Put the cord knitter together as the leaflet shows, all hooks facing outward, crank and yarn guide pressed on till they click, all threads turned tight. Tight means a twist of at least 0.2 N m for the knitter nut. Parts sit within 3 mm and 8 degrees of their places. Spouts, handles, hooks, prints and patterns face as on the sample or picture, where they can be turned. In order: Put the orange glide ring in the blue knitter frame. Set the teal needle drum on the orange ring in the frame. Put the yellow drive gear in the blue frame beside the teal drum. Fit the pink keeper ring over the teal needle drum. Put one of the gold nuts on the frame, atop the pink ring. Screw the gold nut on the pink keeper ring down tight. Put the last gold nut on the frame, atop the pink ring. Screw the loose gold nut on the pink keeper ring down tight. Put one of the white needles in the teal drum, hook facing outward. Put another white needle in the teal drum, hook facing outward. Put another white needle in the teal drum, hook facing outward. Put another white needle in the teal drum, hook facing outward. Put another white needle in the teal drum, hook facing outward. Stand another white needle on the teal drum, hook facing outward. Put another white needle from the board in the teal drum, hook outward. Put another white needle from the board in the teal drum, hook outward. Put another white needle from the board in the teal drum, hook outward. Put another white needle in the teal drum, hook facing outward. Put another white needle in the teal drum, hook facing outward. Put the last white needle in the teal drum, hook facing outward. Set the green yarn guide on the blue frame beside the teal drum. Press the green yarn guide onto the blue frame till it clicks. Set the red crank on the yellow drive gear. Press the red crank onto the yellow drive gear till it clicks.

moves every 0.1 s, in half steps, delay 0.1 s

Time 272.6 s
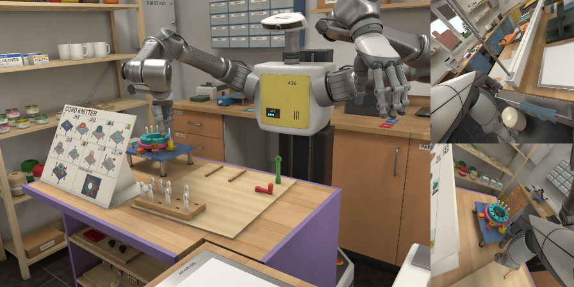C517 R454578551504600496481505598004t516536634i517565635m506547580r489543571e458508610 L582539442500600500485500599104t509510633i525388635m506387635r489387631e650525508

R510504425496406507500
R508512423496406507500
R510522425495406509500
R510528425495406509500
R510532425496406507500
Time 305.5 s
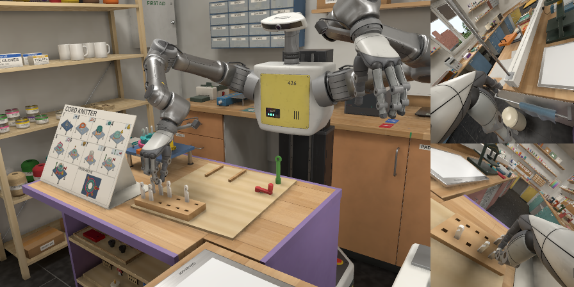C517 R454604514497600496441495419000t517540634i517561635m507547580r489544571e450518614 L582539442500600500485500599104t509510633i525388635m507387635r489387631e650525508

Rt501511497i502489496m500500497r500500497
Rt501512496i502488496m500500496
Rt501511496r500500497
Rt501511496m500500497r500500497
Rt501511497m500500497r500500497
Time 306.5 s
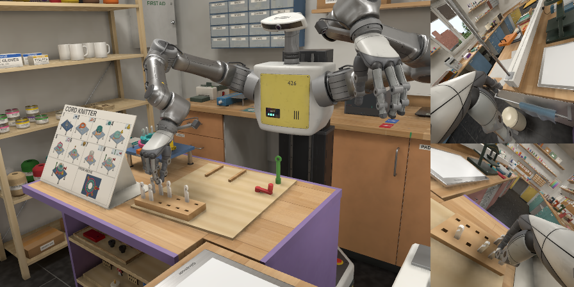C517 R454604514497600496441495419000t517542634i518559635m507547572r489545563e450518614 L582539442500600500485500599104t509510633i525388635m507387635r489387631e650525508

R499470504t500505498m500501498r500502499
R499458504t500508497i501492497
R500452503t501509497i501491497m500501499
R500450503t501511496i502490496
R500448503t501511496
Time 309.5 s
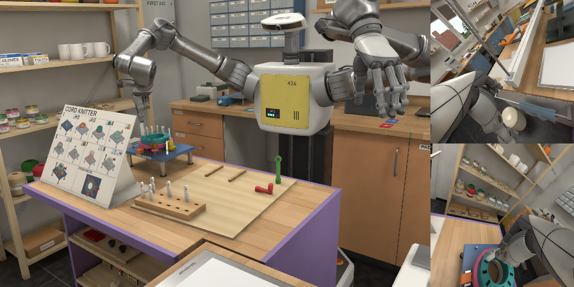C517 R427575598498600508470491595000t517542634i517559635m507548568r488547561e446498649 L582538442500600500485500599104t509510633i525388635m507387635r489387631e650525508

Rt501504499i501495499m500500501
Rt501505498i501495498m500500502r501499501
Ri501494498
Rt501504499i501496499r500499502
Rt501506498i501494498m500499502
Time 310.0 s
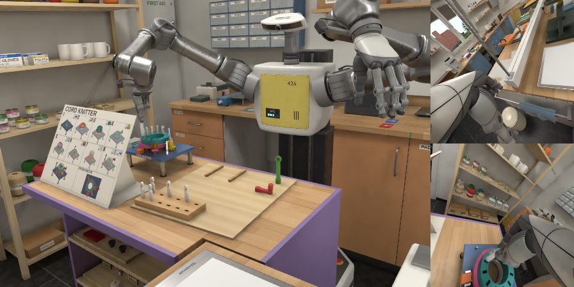C517 R427575598498600508469491595000t517541634i518559635m507548570r489546561e446498649 L582538442500600500485500599104t509510633i525388635m507387635r489387631e650525508

Rt501510497i501490496m500500501
Rt501510497m500500499r500501499
R501500501t501509497i501492497m500501497r500501498
R503500500500498500500t502511497i502490497
R503498500501492501500i502490496
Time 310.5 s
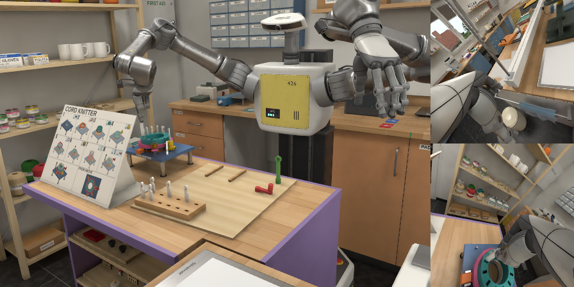C517 R427575598498600508469491595000t517541634i518559635m507548570r489546562e446499648 L582538442500600500485500599104t509510633i525388635m507387635r489387631e650525508

R503502500503490503500m500500499r500500499
R503510500t501508497i501491497
R501514501t501507498i501493498
R500512503t501506498i501494498
R500508503t501505498i501494498m500500501r500500501
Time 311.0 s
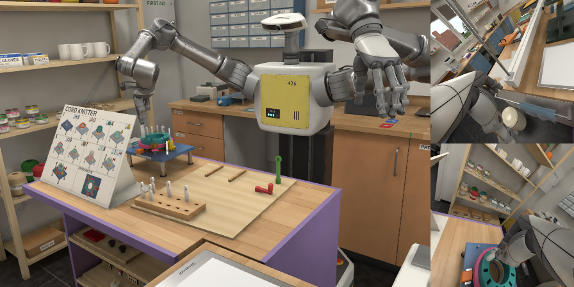C517 R427577597496599510465490593000t517542634i518559635m507549568r489546560e446499647 L582539442500600500485500599104t509510633i525388635m507387635r489387631e650525508

Rt501504499i500496499m500499502r500499502
Rm500499503r500499503
Rt501506499i501494498
Rt501505499i501495498
R501502501t501503499i500497499m500500501r500500501
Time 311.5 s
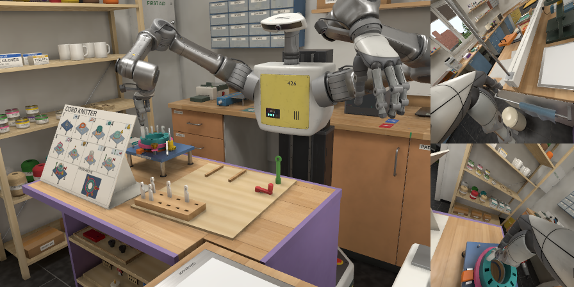C517 R427578597496599510465490593000t517541634i517560636m507548571r489545563e446499647 L582538442500600500485500599104t509510633i525388635m506387635r489387631e650525508

R501508501t501502499i500498499m500500502r500499502
R500514503m500499503r500499503
R500522503t501501499i500498499m500499503
R502528504t501505499i501495499
R502528504t502509497i502491497m500501499r500500499
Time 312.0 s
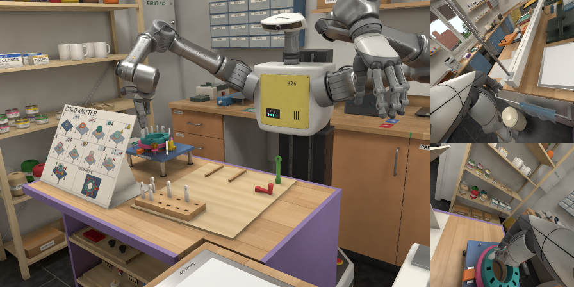C517 R427581597496599510465490593000t517541634i517560635m507547574r489544566e446501646 L582538442500600500485500599104t509510633i525388635m507387635r489387631e650525508

R500522503t502512496i502488496m500500497r500501497
R500516503500504500500t502510497i502490496m500500497
R500508503i501491497m500500497r500501497
Rt501508498m500500497r500501497
Ri501492497m500501497
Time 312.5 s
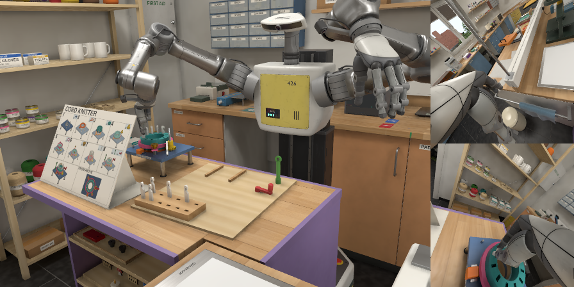C517 R427587597496599510467489594000t517542634i518559635m507547571r489545563e444503645 L582539442500600500485500599104t509510633i525388635m507387635r489387631e650525508

Rt501507498i501493498
Rt501505498i500495498m500501500
Rt500503499i500497499
Rt500500501i500499500m500499501
Rt500499500i501500500m500499500
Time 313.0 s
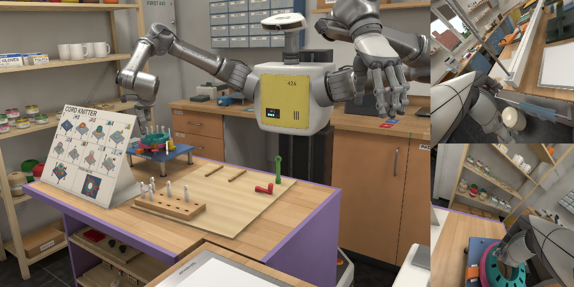C517 R427587597496599510467489594000t517541634i517560636m507548569r489546561e444503645 L582539442500600500485500599104t509510633i525388635m506387635r489387631e650525508

Ri500501500
Rt500499499
Ri500501500
Rt499497500i499503500
hold
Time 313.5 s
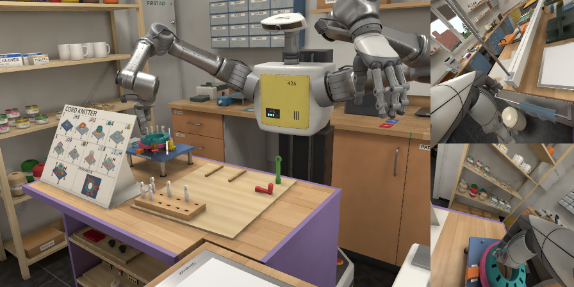C517 R427587597496599510467489594000t517539634i518561636m507548569r489546561e444503645 L582539442500600500485500599104t509510633i525388635m506387635r489387631e650525508

Rm500500502r500499503
Ri500502500m500498504r500498506
R502494504m500499507r500498507
R502488504
R500480503
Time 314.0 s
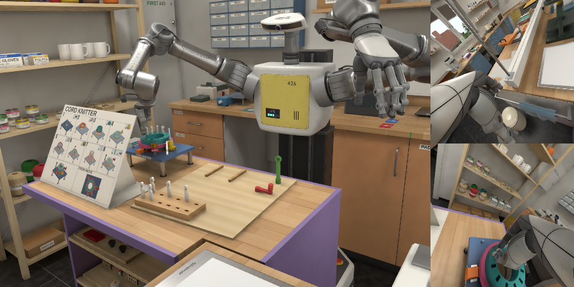C517 R427586597496599510467489594002t516537634i517564635m507546575r489544567e444503645 L582539442500600500485500599104t509510633i525388635m506387635r489387631e650525508

R500476503
R510480498500496500500m499500502r500500501
R524490492499488499500r500500502e509488487
R547498478500474497500m500500502
R575498463498458496500m500501502r500500502
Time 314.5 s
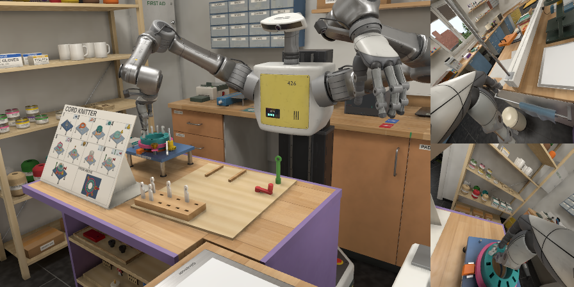C517 R430583596496600509461490591002t516537634i517565636m507546578r489544570e446501645 L582538442500600500485500599104t509510633i525388635m507387635r489387631e650525508

R594498445498442496500t500499500
R605498428498428493500e533476446
R599498417498418493500e537478439
R584500412495416493500e532484448
R563506406495416493500
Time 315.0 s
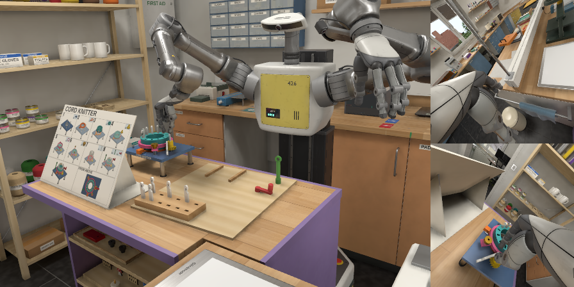C517 R455583577496600506414493550004t516536634i517565636m507547580r489544571e453495634 L582539442500600500485500599104t509510633i525388635m506387635r489387631e650525508

R541514399497414494500
R520524393496414496500
R498532390493414496500e491530478
R477534383493414496500
R458534380494414497500
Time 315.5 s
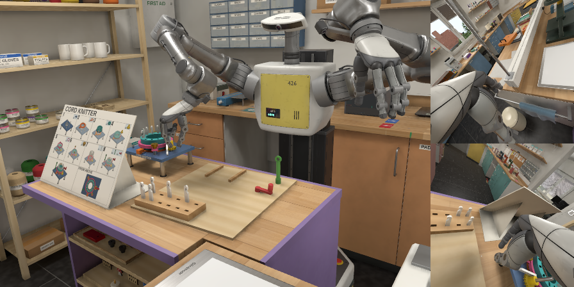C517 R463589548497600502404498473004t516536634i517565636m507547580r489544571e456497624 L582539442500600500485500599104t509510633i525388635m507387635r489387631e650525508

R443534385493422499500
R435532399492434500500
R442526424493450502500
R457516452493468502500
R474506476494484500500
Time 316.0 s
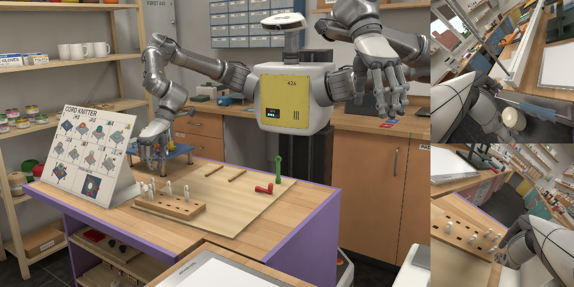C517 R450597521498600499436498423004t516536634i517565636m507547580r489544571e448513621 L582539442500600500485500599104t509510633i525388635m507387635r489387631e650525508

R484502491497492500500
Re500506497
R494500503497500500500
hold
hold
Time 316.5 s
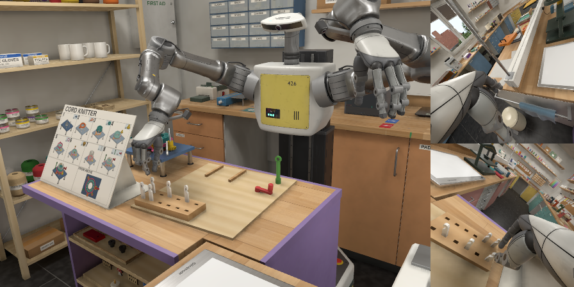C517 R447598518498600497441496419004t516536634i517565636m507547580r489544571e447516621 L582539442500600500485500599104t509510633i525388635m507387635r489387631e650525508

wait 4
R499498504
hold
hold
hold
R500504503
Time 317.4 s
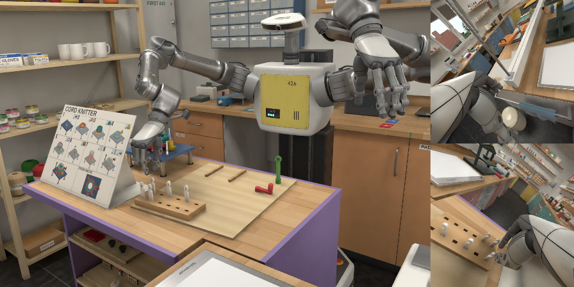C517 R447598519498600497441496419004t516536634i517565636m507547580r489544571e447515621 L582539442500600500485500599104t509510633i525388635m506387635r489387631e650525508

R501512501
R501520501
R500526503
R499522504
R500514503
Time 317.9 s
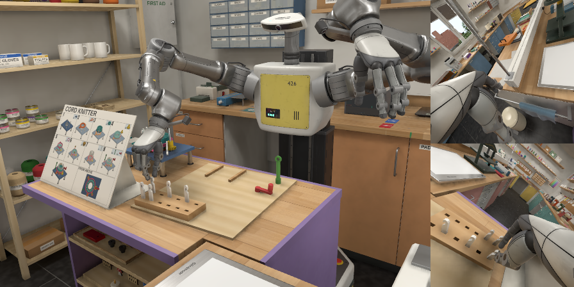C517 R447603518498600497441496419004t516536634i517565636m507547580r489544571e447518620 L582539442500600500485500599104t509510633i525388635m507387635r489387631e650525508

hold
R500500503
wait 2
Rt500503500i500496500
Rt501504500i500495500
Rt500504500
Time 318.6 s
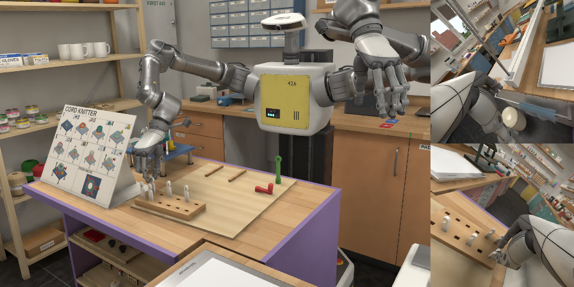C517 R447604518498600497441496419003t516536634i517564636m507547580r489544571e447518619 L582539442500600500485500599104t509510633i525388635m506387635r489387631e650525508

Rt500503499i501496499
Rt500507498i501492497m500500498r500500498
Rt501512496i502487495m500500496r500500497
Rt501512496r500500497
Rt501512496m500500497r500500497
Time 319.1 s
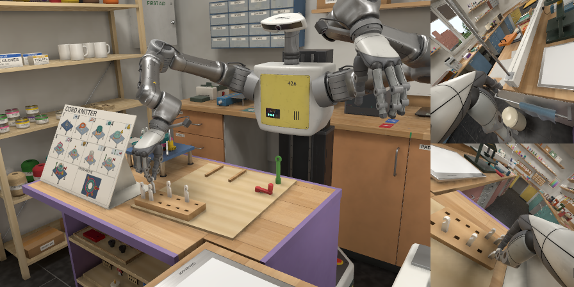C517 R447604518498600497441496419000t517541634i518558635m507547578r489544569e447518619 L582539442500600500485500599104t509510633i525388635m507387635r489387631e650525508

Rt501511496m500500497r500500497
Rt501511496m500500497r500500497
Rt501511496m500500497r500501497
R500496503t501511496m500500497r500501497
R500488503t501511496m500500497r500501497
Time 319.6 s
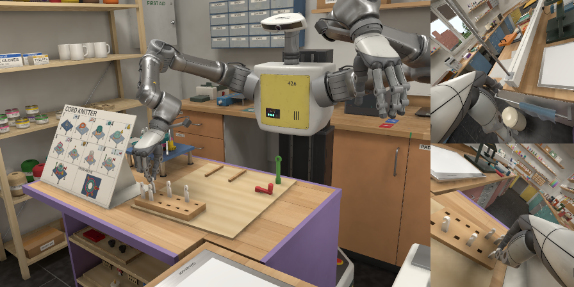C517 R447604518498600497441496419000t517541633i518558635m507548573r489544565e447518619 L582539442500600500485500599104t509510633i525388635m507387635r489387631e650525508

R500476503t501511497m500500497r500501497
R500464503t501511497m500500497
R502454504t501511496m500501498r500501498
R502450504t501511496r500501499
R506448511500498500500t501511496
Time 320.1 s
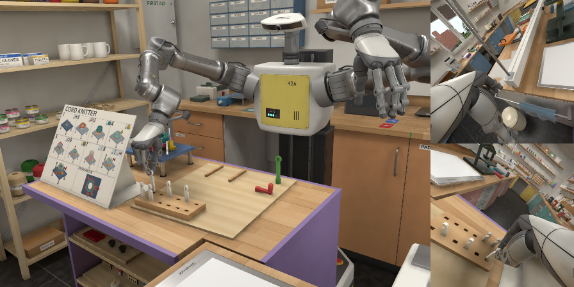C517 R447597518497600497441496419000t517541634i518558635m507548569r489546560e447516621 L582539442500600500485500599104t509510633i525388635m506387635r489387631e650525508

R512448525500496500500t501511496
R522448550500494500500t501511496e495466544
R533448574499490499500t501511496e491462565
R539448599499486499500t501511496e485466590
R539450620500482500500t501511496e482474611
